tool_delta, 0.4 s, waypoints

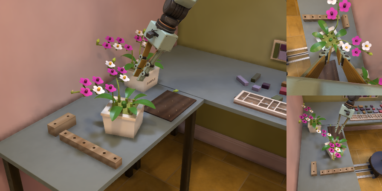R -11 664 1394, -44 90 0, -53 -26 81, 24. Camera 921, 0 49 87, 100 -1 0

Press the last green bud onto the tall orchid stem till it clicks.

R352530499504506505500
